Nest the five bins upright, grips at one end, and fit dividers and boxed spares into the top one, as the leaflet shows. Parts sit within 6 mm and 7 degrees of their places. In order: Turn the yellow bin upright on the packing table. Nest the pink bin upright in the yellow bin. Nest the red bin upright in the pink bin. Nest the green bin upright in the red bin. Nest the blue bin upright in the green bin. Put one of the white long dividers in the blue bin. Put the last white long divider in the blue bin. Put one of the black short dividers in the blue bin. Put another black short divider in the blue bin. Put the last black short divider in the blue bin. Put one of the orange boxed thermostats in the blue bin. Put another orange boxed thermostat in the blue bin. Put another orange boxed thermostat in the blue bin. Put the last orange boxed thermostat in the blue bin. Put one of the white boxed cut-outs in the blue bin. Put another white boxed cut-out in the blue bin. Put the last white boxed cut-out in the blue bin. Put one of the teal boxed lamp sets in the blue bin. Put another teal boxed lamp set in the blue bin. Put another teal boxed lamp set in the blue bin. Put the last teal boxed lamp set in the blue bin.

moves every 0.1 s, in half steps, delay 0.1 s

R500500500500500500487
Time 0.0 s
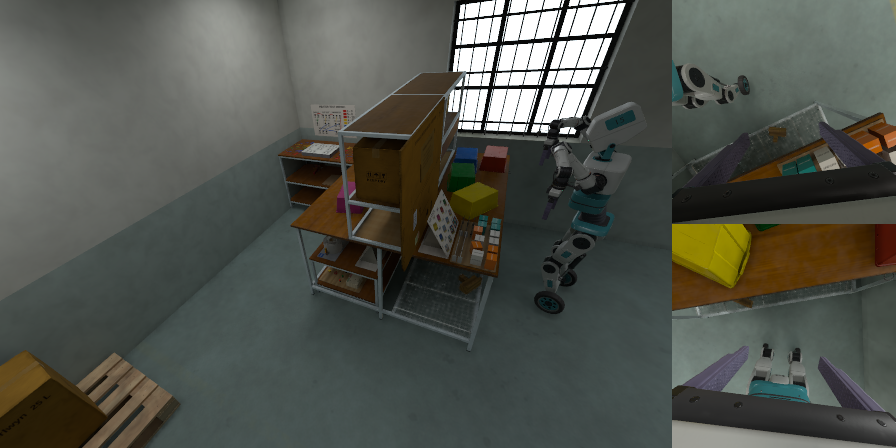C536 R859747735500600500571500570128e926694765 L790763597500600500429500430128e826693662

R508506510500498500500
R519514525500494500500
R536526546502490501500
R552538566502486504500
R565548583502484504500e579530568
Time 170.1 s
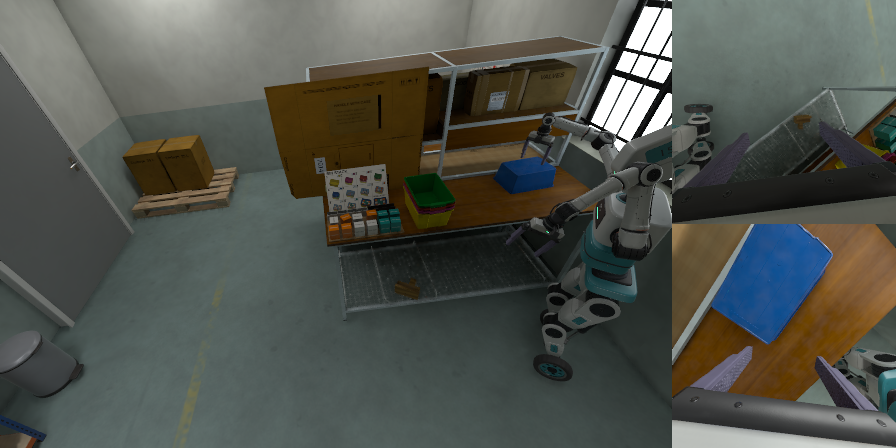C540 R796762685495600498557501418116e856716644 L692769505472594519411467533128e782677503

B540497425
B539498427
B537498430
B534498435
B530498442
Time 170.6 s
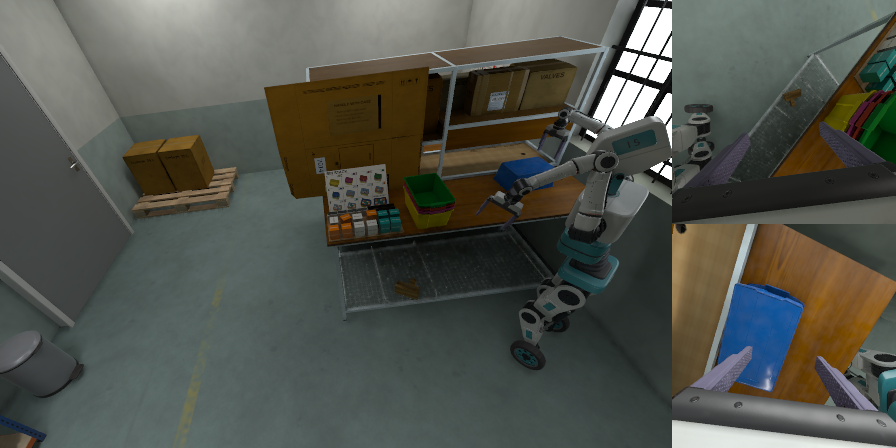C540 R828762701495600499531501405116e875716645 L678769558479594526424467556128e763677531

R500500500 B526498450
B522499458
L499500498 B518500467
R497500499 L498500496 B512500477
B506500488
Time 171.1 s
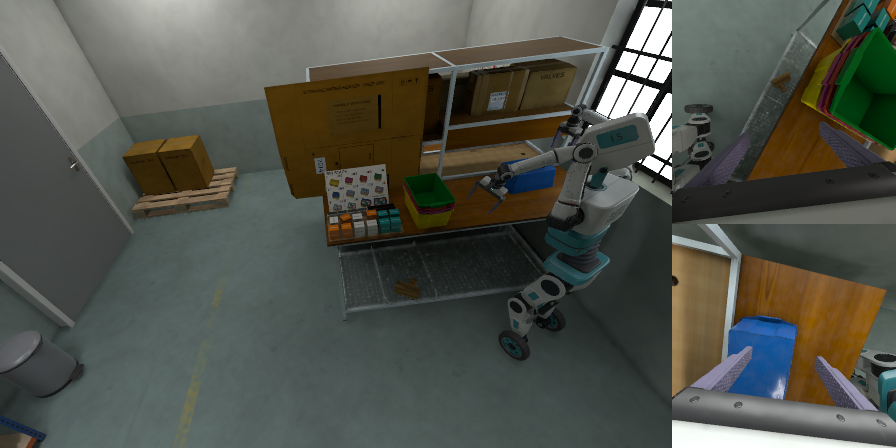C540 R849762706495600500515501401116e886716643 L677769590483594529435467568128e756677551

R499498498 L500498496
R499498498
hold
hold
hold
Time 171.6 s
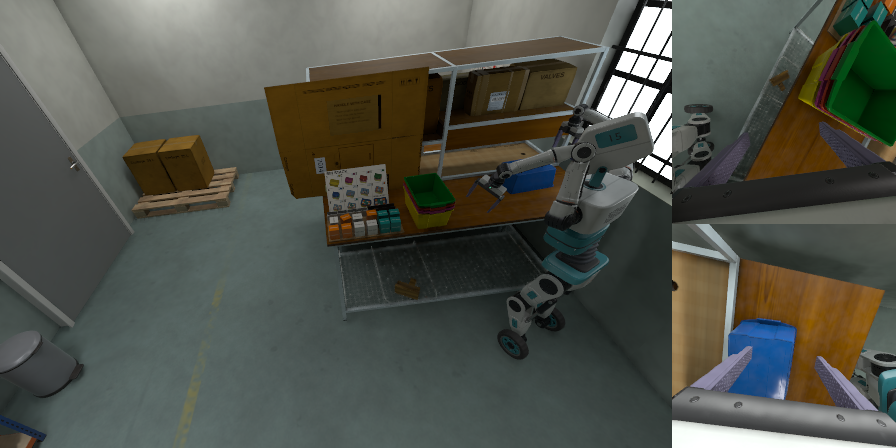C540 R850762706495600500514501401116e887716642 L677769591483594530436467569128e756677553

hold
hold
R509510511
R519524524
R529540538
R536554550500498500500
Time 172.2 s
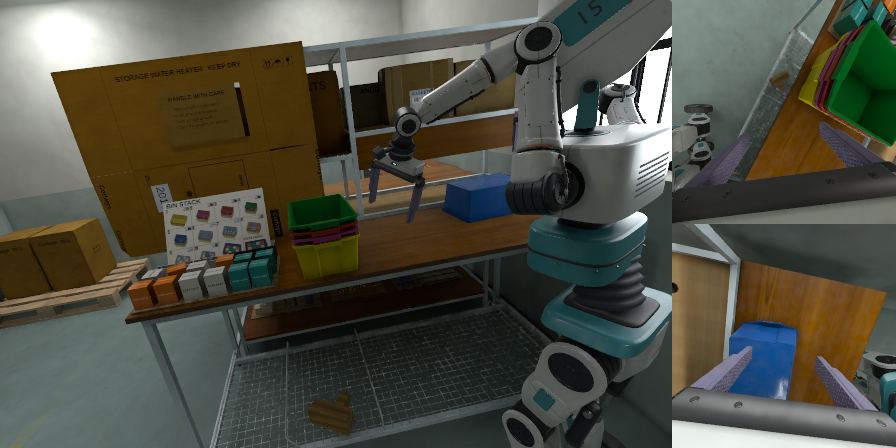C519 R700572599495600500519500402116e737525536 L530577474482594529432467566128e611485439

R538570556
R535582555500498500500
R524586542
R513584529
R504584518
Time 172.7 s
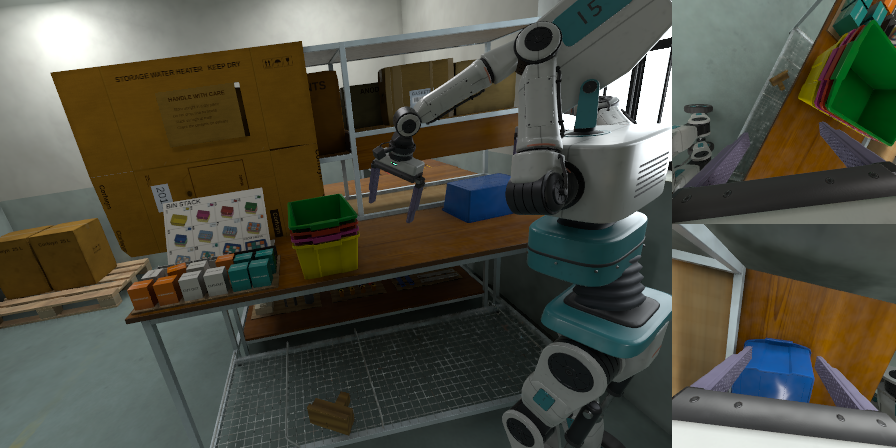C519 R708592613495600498520499402116e732534542 L531577474482594529432467566128e611485439

R500584511e509544507
R495582504e510540505
R494576500
R493558498
R495538498
